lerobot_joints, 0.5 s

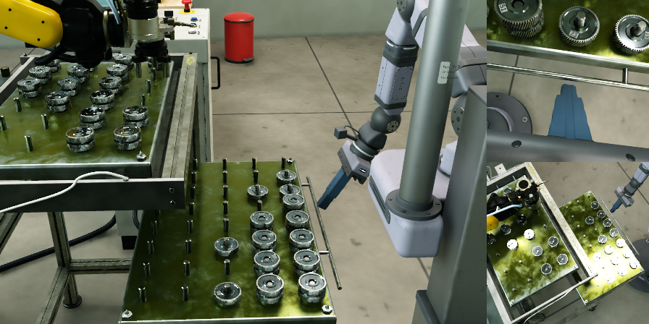R joints -11 54 118 87 29 -163, 388 202 675, -1 50 -87, 100 0 -1, 0. Torso joints 746. Camera -817 461 1452, 88 -4 -47, -4 -100 0
{"j1.pos": -11.3, "j2.pos": 54.2, "j3.pos": 118.1, "j4.pos": 86.8, "j5.pos": 29.4, "j6.pos": -163.3, "grip.pos": 0, "t1.pos": 746.2}

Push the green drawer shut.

{"j1.pos": -20.0, "j2.pos": 54.8, "j3.pos": 115.2, "j4.pos": 91.4, "j5.pos": 27.5, "j6.pos": -158.8, "grip.pos": 0, "t1.pos": 746.2}
